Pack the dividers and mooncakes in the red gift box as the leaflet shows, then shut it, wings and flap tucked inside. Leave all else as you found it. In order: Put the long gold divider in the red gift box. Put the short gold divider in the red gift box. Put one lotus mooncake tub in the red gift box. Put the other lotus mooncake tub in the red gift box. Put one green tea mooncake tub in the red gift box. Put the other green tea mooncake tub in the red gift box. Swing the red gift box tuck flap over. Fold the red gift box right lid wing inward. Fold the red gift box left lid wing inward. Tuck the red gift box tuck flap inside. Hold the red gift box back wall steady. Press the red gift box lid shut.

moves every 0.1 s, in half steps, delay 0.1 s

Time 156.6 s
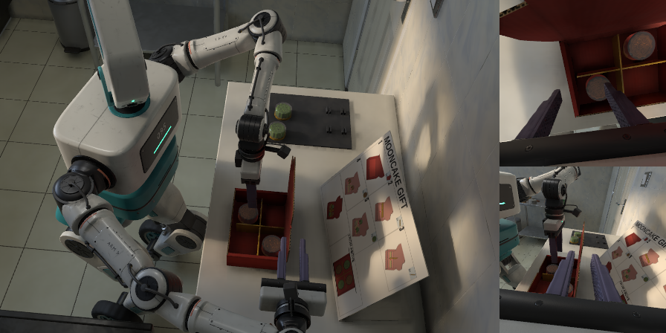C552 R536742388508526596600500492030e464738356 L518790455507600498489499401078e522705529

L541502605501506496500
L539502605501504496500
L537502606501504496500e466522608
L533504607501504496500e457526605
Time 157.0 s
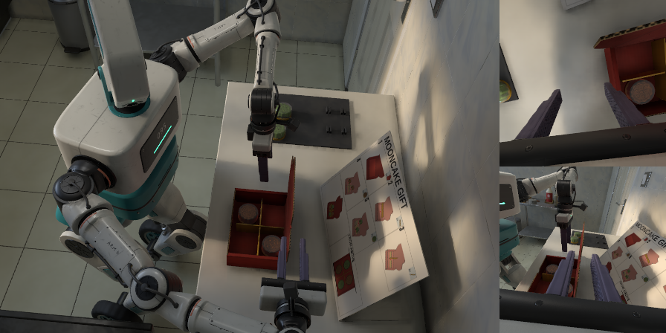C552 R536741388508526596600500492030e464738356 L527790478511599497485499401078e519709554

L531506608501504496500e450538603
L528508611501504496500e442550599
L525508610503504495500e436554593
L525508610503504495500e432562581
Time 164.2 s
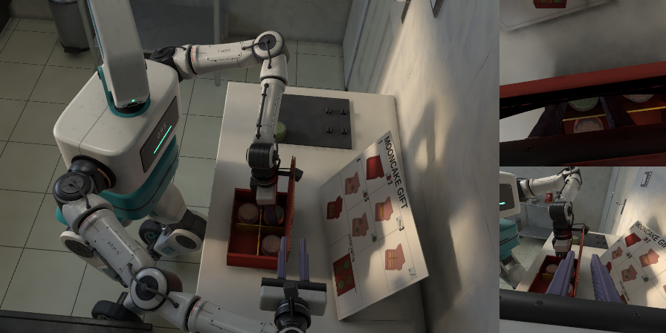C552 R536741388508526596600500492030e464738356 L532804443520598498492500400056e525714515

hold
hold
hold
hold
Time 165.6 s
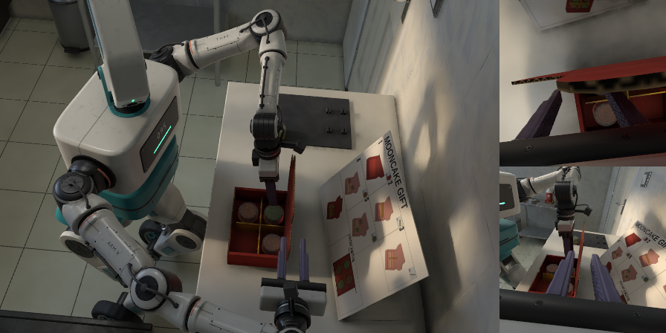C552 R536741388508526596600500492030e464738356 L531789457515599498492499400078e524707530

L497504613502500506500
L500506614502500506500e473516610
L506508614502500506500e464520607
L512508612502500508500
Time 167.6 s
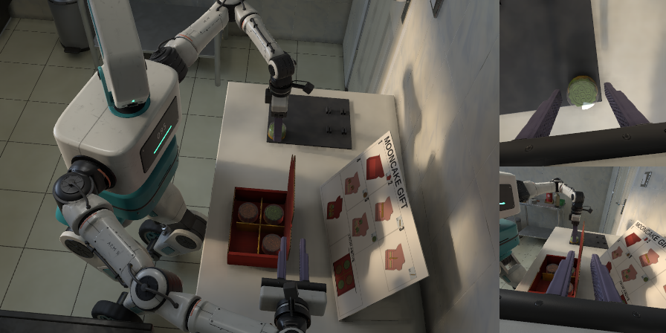C552 R536741388508526596600500492030e464738356 L537804525504600500492500400078e497730590

hold
L500500500500500500475
hold
hold
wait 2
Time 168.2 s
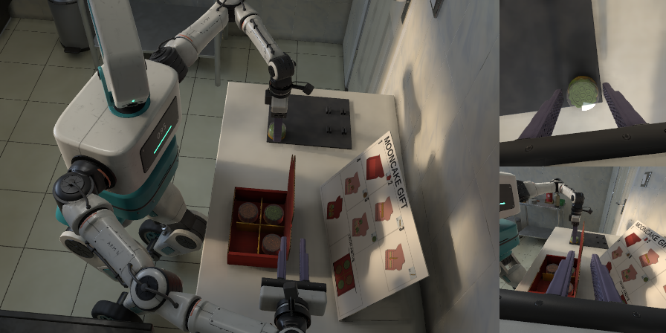C552 R536741388508526596600500492030e465738356 L537804525504600500492500400061e497731590

hold
hold
L500500500500500500495
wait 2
L500476500
L499452498
L498432492
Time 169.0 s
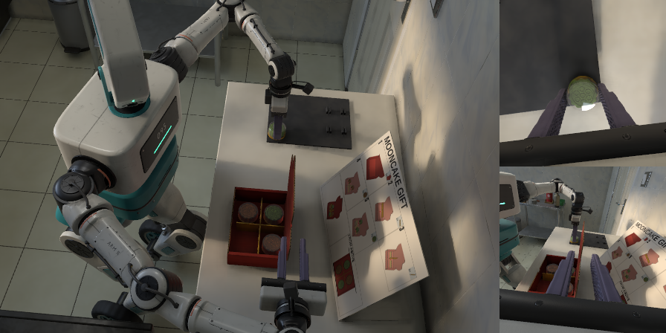C552 R536741388508526596600500492030e465738356 L537802525504600500492500400056e497731590

L496426482
L491442459
L483466436e536454461
L479486416
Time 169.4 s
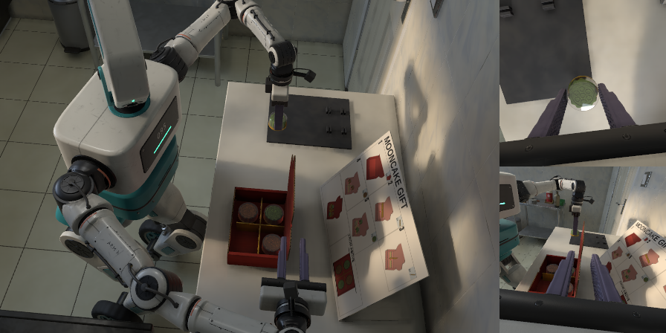C552 R536741388508526596600500492030e465738356 L536788521504600500492500400056e499726588

L474496403
L473502397
L474502397e548460417
L474502397e542462410
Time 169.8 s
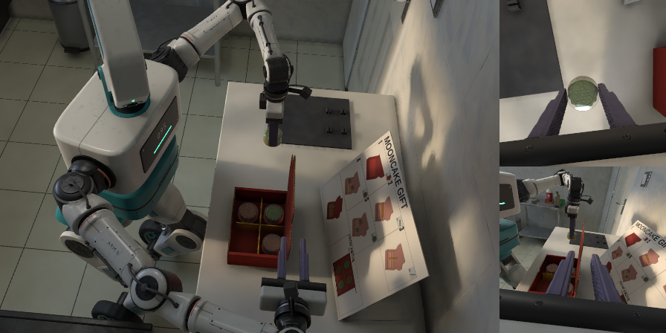C552 R536741388508526596600500492030e464738356 L531786501504600501492501400056e510716573

L474502397e537468408
L474502397
L474500397
L474500397
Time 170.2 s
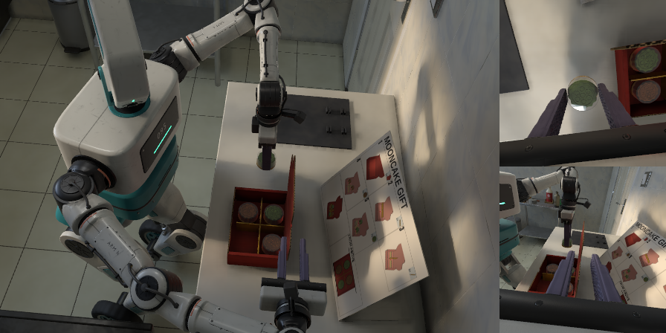C552 R536741388508526596600500492030e464738356 L526787478504600501492501400056e519708552

L474500397e511486399
L474500397e504488398
L475500399e499494399
L473502399e493500403
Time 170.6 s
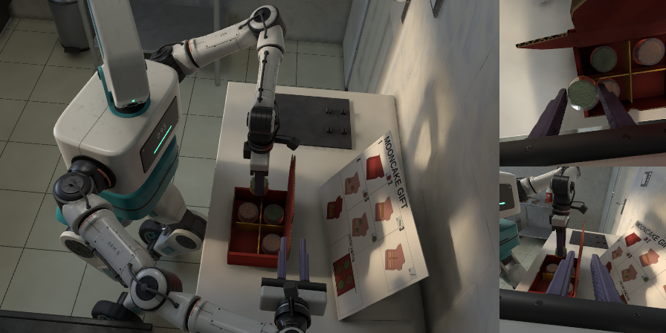C552 R536741388508526596600500492030e464738356 L520787456504600501492501400056e523705529

L475502399e487506403
L475500399e481508403
L476500403
L480500420
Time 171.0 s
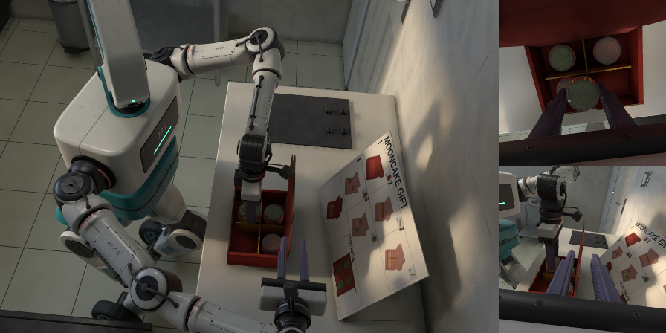C552 R536741388508526596600500492030e465738356 L514787433503600501492501400056e520706506

L486500444
L494500470
hold
hold
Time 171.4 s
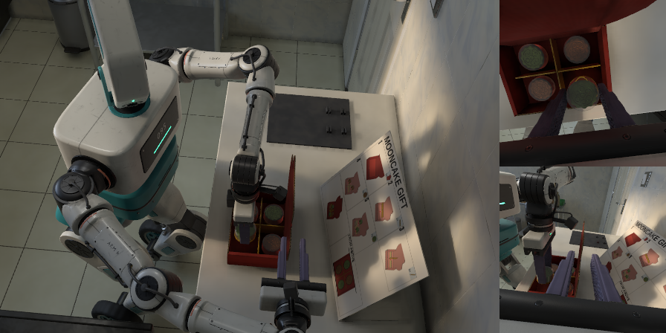C552 R536741388508526596600500492030e464738356 L511788420504600500492501400056e516709494

hold
R502506520 L502516499
R506510544 L503534501
R509516566 L501550502
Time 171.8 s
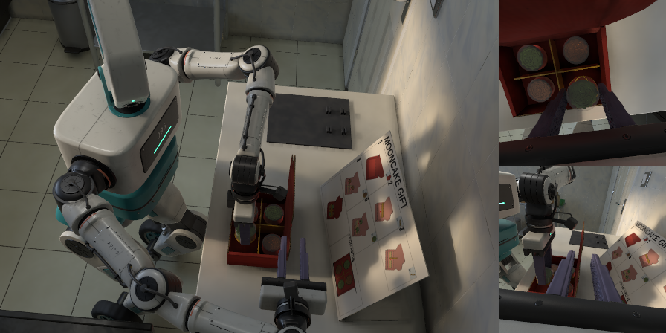C552 R536742390508526596600500492030e464739355 L511789420504600500492500400056e517709494

R510518581500498500500e489524491 L501554504e504516494
R509518577e495526497 L501548502e503514495
R507516565e499532503 L499538503500498500500
R505514555e499526503 L500528500
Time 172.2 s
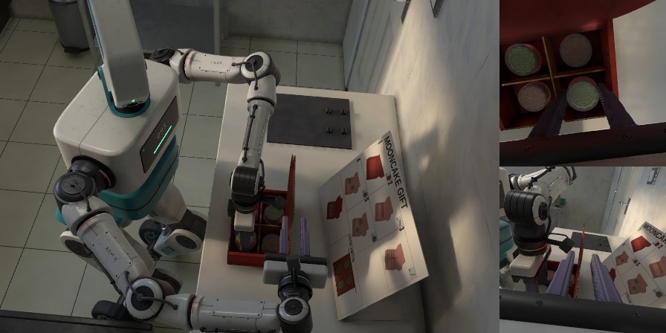C552 R538746406507526596600500493030e461745354 L512800421504600500492500400056e518713493

R504512545e496516501 L500520500
R502508527 L500512500
R501502508
hold
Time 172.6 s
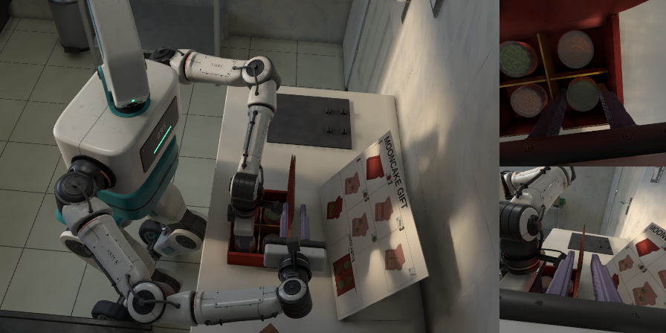C552 R539748415507526596600500493030e461749354 L512805421504600500493500400056e518716492

R499500498500500500470 L500498500500500500510
L500498500500500500507
hold
hold
hold
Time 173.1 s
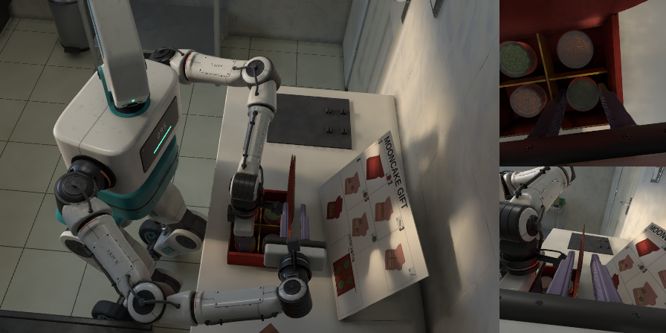C552 R539748415507526596600500493020e461749354 L511805421504600500493500400063e518716492

hold
hold
hold
R490500501498500488500 L500478500
R480502502498500473500 L501454502
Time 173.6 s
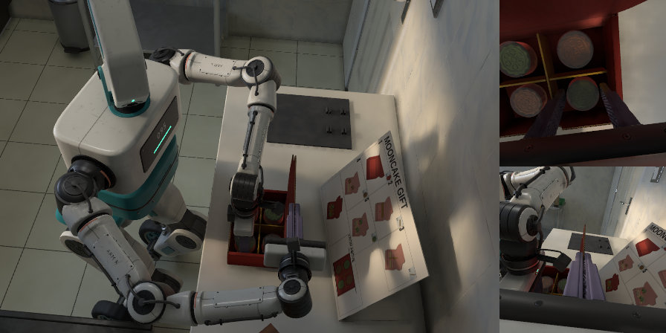C552 R539748415507526596600500493002e461749354 L511804421504600500493500400063e518716492

R472504503498500461500 L502436506499504498500
R469506502496500451500 L502432512500508500467
R472508503495500445500e443528473 L504446526500514500500
R475510502495500445500e449526479 L509464539502522499500
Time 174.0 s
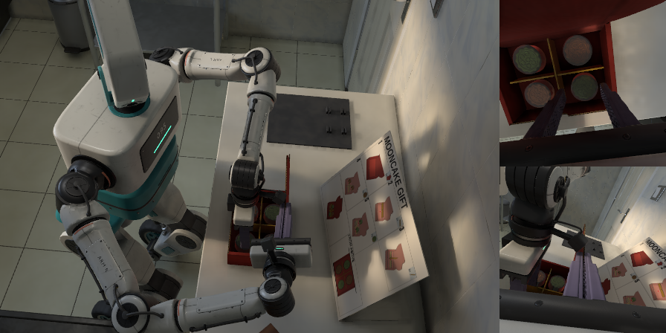C552 R533749416514525596596473493002e452755348 L512792422504600499490500400063e518710496

R482510502495498445500e453528486 L512476551503530501500
R485512501494498443500 L514480556503534501500
R488514502496500442500 L513482559503536501500
R488514502496500442500 L513482559502536499500e511492559
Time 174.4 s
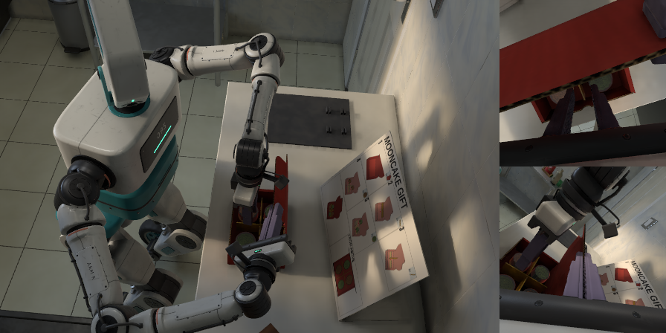C552 R528750416523520595577436495002e441761345 L514785432504600499469500405030e521707507

R490516501494500443500 L513484559502536499500e507492561
R488516502494498443500 L514482561503536501500e507498561
R492516501495498445500 L512480561503536501500e507502561
R496516499495498447500 L514482561503536501500e505502559
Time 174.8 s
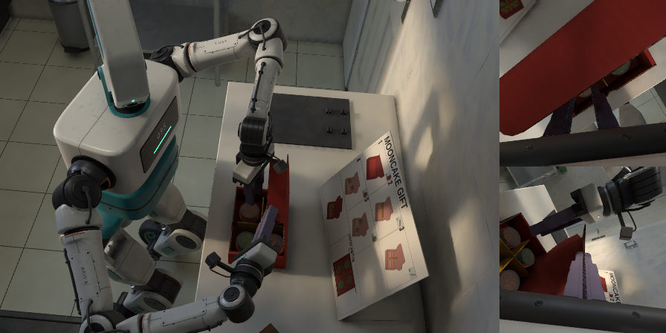C552 R526753416531511595543410496002e434769345 L517782445504600499444501417030e523706520

R498514501496498455500e495546523 L513482559503534501500
R498510501496500470530e502546525 L511482559503534501500
R500502500498500494500 L511482559502536499500
R506494500501500516500 L514482561504536499500
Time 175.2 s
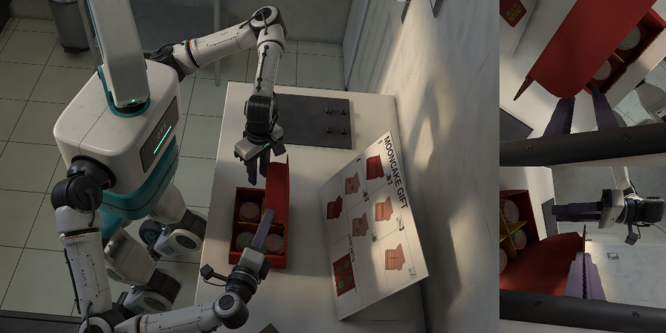C552 R525756416533503594512401499002e431778349 L519777459503600498424502435030e523707535

R510488499503500535500 L515482558504536499500
R512486498503500547500 L517482553503536501500
R513486494503500554500 L523484545503536501500
R513484489505500553500 L530484534503536501500
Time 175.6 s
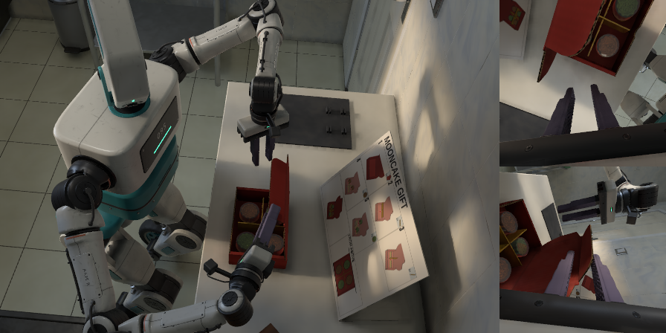C552 R527754416531509595535406497032e435774348 L522773471504600499409503458030e522710547

R513482483505500553500e531454492 L541486522502534499500
R513482475504500551500 L550488511502534499500
R508480461503500541500 L557488500502536499500e503500491
R506486454499502530497 L559488493502536499500
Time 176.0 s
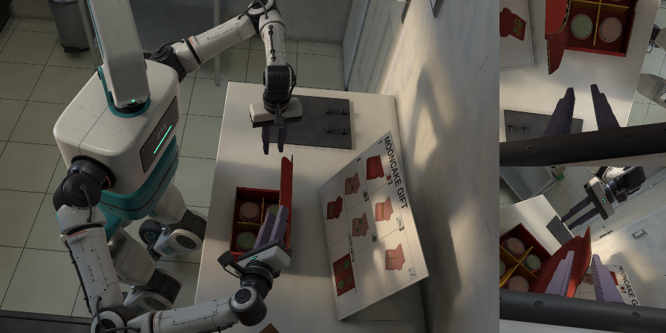C552 R529750412526518595569428495032e442765346 L531770477503600499401503484030e521713552

R505496458489506523497 L548490493502528499500
R506510468475510521497 L534494495501520497500
R509520476465514520497 L518496498499510498500
R510528480458516518500
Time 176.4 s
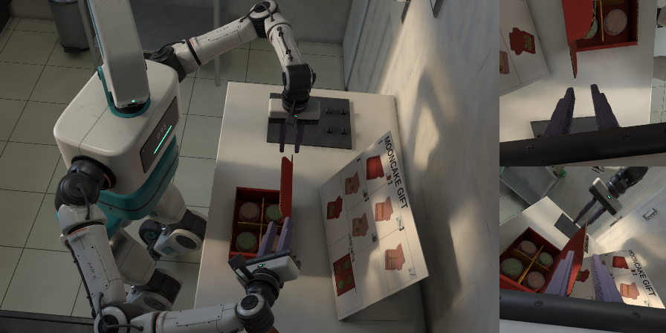C552 R531750404525531592582443497029e444757345 L541768476503600500400503506030e523713548

R510530480454516519500
R510528478454516521500e513446500
R510528478456516521500
R507528477454516521500
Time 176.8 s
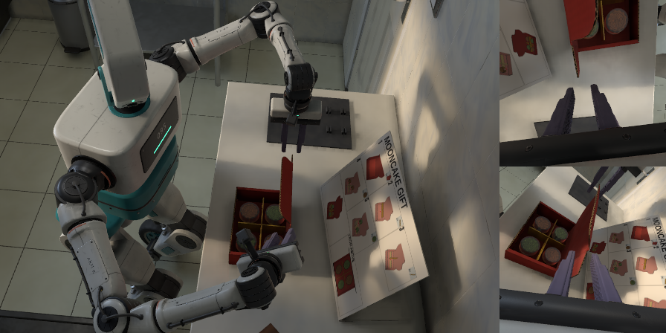C552 R533756399528562573590456504029e447746344 L542768476503600499400503507030e523713548

R506526475454516521500
R506524475457518523500
R505524475458518524500
R505524475456518525500
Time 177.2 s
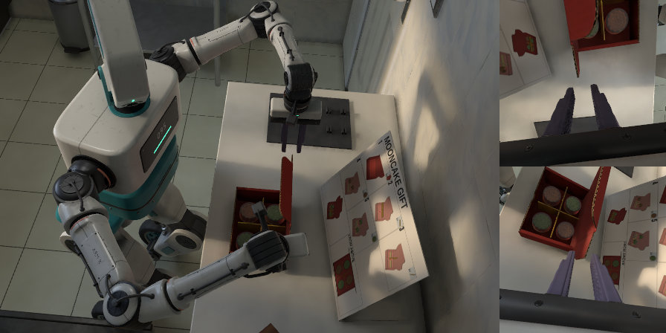C552 R535762394523587544596472504029e454737348 L542768476503600499400503507030e523713548

R505522475456518525500
R503518476459516524500e543460543
R500514481466514519500e531460536
R499510485475510513500e519466527
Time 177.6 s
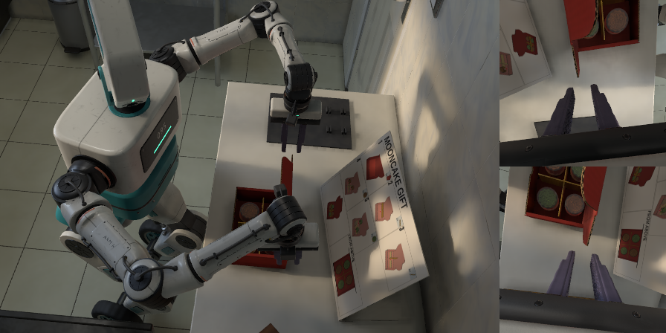C552 R536766388509599512600491497029e464728357 L542768476503600499400503507030e523713548

R501504491487506506500e509478516
hold
hold
R499502503
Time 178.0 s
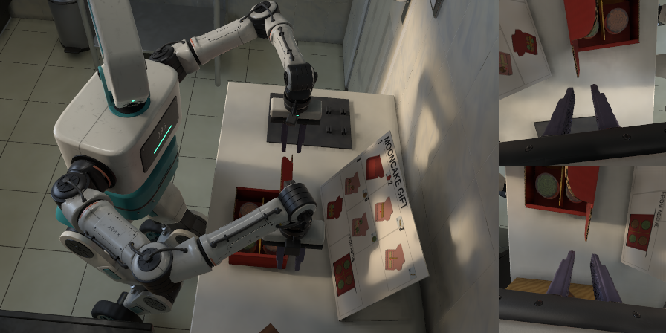C552 R536767386503600500600497492029e466723361 L542768476503600499400503507030e523713548

hold
L502500499
R501500497 L503500497500502500500 B499500500
R504500494 L506500494 B497500501
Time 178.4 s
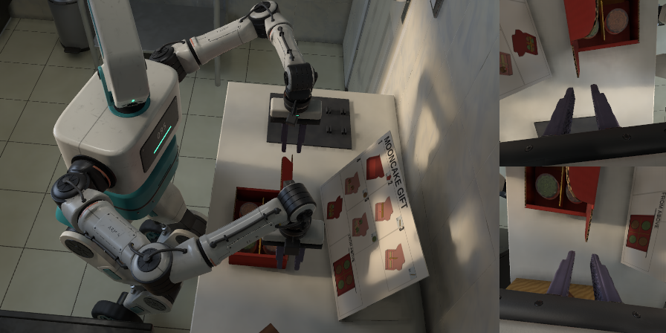C552 R536768386504600500600496492029e466723360 L542768476503600499400503507030e523713548

R509500495 L509500495 B495500503
R511500494 L513500494 B493500504
R512500492 L516500492 B492500505
R515500487500502500500 L519500487 B490500505
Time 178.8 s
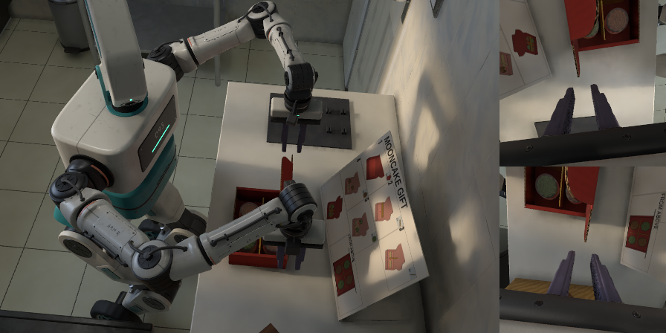C552 R536768387504600500600496493029e466723362 L542768476503600499400503507030e521713548

R516500484 L520500485500502500500 B488500506
R518500484498502501500 L523500482 B487500507
R519500481 L525500481499502498500 B486500508
R521500480499502498500 L527500481499504498500 B485500508
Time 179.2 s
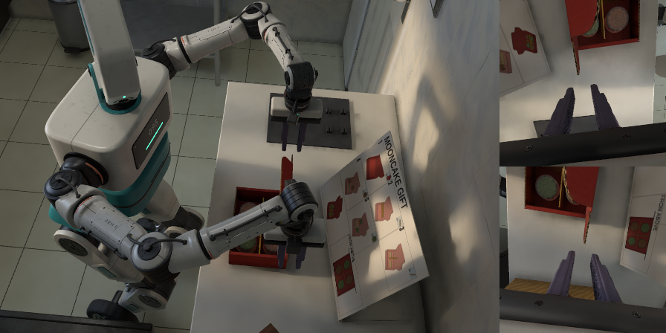C552 R537768387503600500600497494029e466723367 L542768477503600499400503506030e516713547

R520500479499504498500 L529500478 B485500508
R520500477500504500500 L530500475500502500500 B485500508
R519500475500504500500 L530500475500504500500e505496463 B484500509
R520500477 L530500475e503494463 B484500509
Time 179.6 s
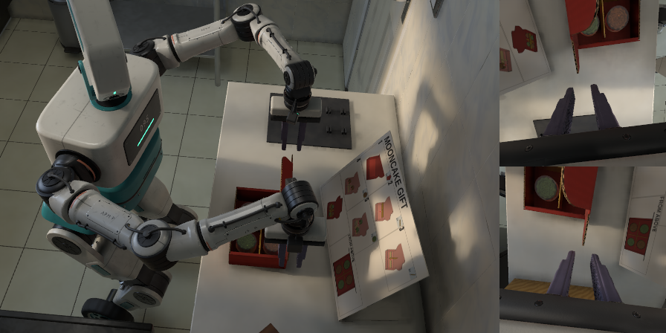C552 R537768388503600500600497494029e465722374 L542768477503600499400503506030e510714545

R518498477499504498500 L528498476499504498500 B484499508
R518500477 L528502476 B485499508
R517500475499504498500 L525500475500502500500 B486500508
R515500480 L525500479500504500500 B488500507
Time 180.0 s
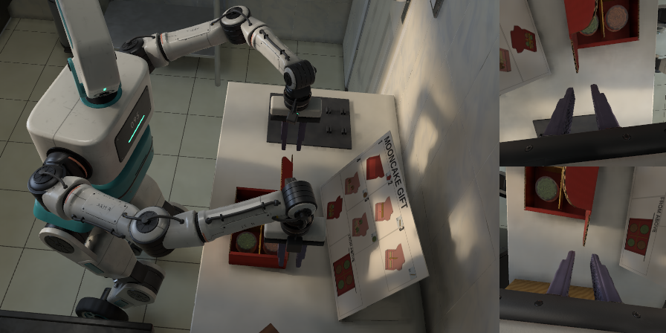C552 R537768388503600500600497494029e463722381 L542768478503600499400503506030e502714541

R513500481498502501500 L522500482 B489500506
R510500480498502501500 L519500481499502498500 B490500505
R507500483500504500500 L515500482499502498500 B491500504
R506500487 L512500486 B493500504
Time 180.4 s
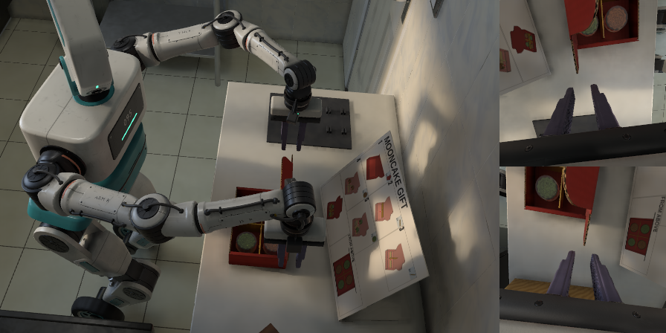C552 R536768388503600500600497494029e462721389 L542768477502600499400502506030e497714537

R505500490 L509500489499502498500 B496500503
R502500493 L506502492 B498500501
R498500492500502500500 L502500493500502500500
L500500494
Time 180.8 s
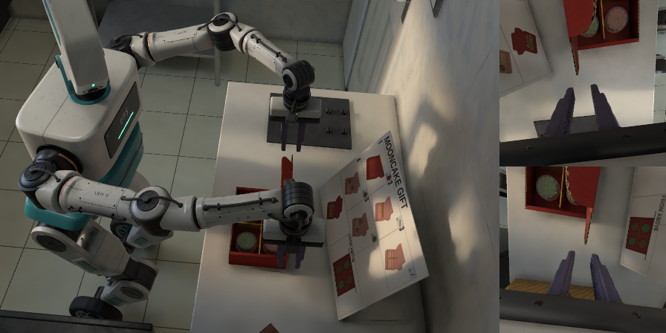C552 R536768387503600500600497494029e462721392 L542768477503600499400503507030e494715535

R499500496 L501500496
hold
hold
R502500520 L500500481
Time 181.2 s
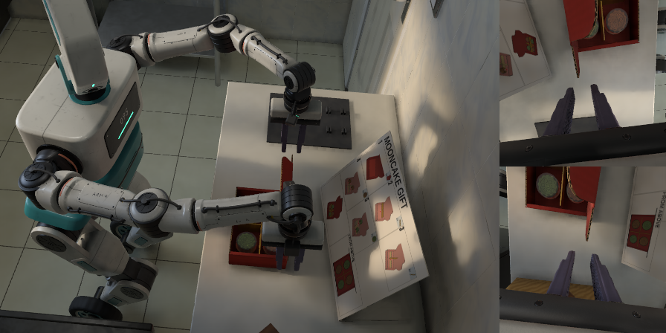C552 R536768386503600500600497493029e461721391 L542768476503600499400503507030e494715534

R505500540499500498500 L501500464501500497500
R507500548 L501500458
R506500542499502498500 L500498462
R503500528 L501500477
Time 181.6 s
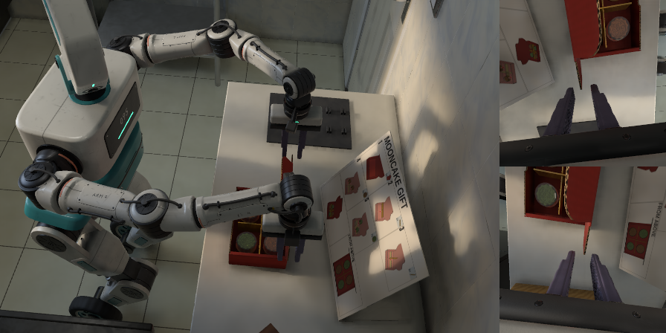C552 R536768393504600500600496493029e461721392 L542768469504600500400504508030e494715527

L501500491
hold
R500500500500500500471 L500500500499500498470
hold
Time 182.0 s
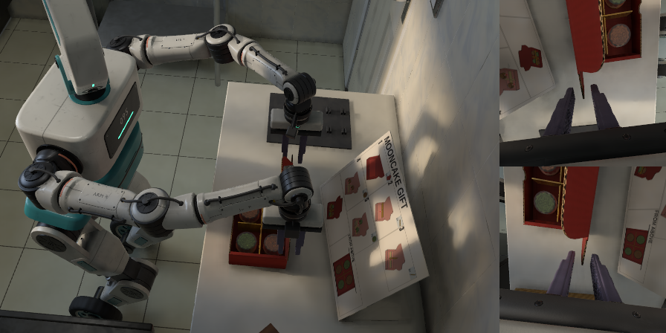C552 R537768396505600499600495492029e462721392 L542768466504600500400504508030e493715524

hold
hold
hold
hold
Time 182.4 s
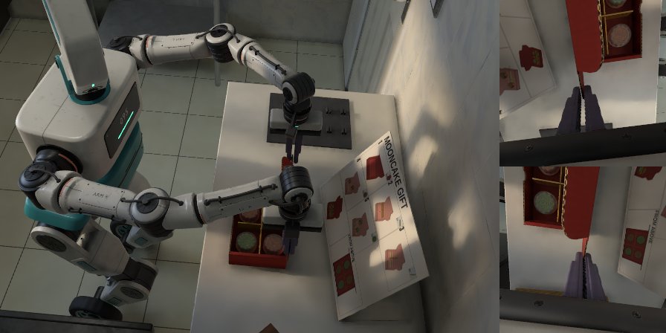C552 R537768397505600499600495492002e462721392 L542768466505600500400505508003e493715524

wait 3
L500500500500500500500
R502500499
hold
hold
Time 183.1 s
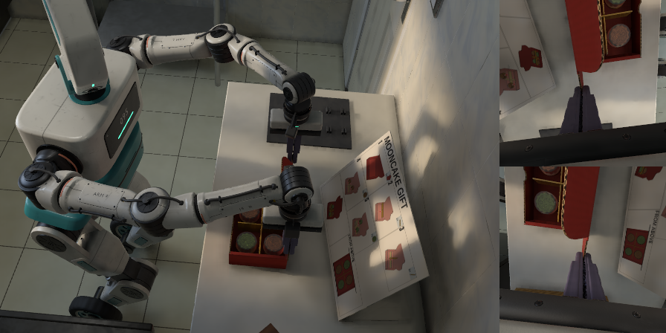C552 R537768397504600499600496492002e462721392 L542768466504600500400504508002e493715524

R498500501502510499500 L498500501500490500500
R494500500502522499500 L494498500499478498500
R489500504501532497500 L487498500499468498500
R485500505503542497500 L483498499497460499500
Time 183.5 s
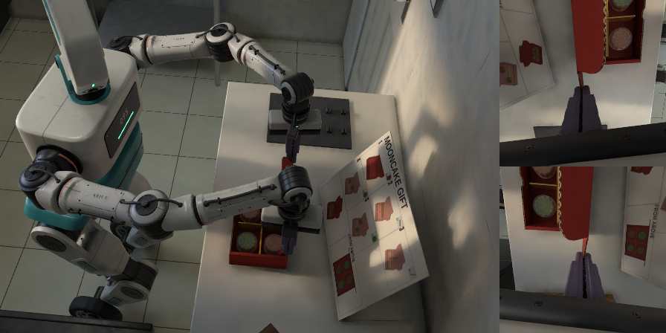C552 R536768397505600499598495481002e461722391 L541768466505600500400505497002e493715525

R483500506504546499500 L482498497497454499500e498488513
R484500508504546499500 L482498495497454499500e496486512
R482500510503546497500 L481498494497454497500
R482500510504546494500e481502466 L480498492495454497500
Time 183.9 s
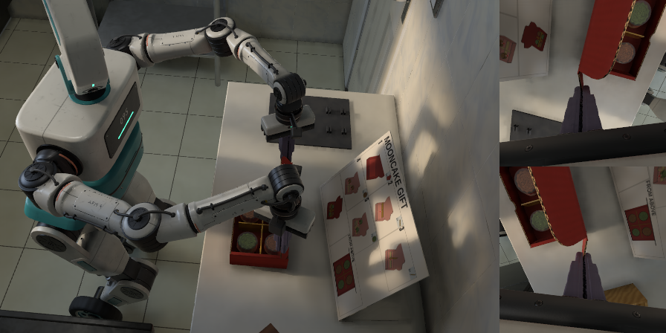C552 R532768398506600499586494450002e458723384 L537768466507600500407506464002e493713528

R483500512504546494500e480496471 L480498492495454497500
R484500514504546494500e483504474 L480500490494454496500
R482502514506546494500e482508472 L480502490494454494500
R482504514508544491500 L479502488493456492500
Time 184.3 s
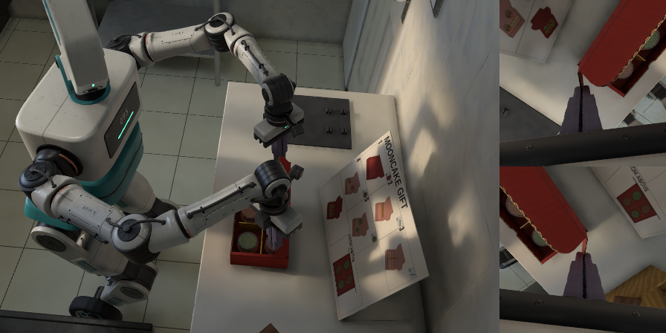C552 R528768400511599499564492423002e454724377 L533768464511599499425508434002e493711531

R482504514507544489500 L479504488492456490500
R482506516506544487500 L477504489491456490500
R480508517508544485500 L477506489490458489500
R480510517509542482500 L479508486489458485500e492482509
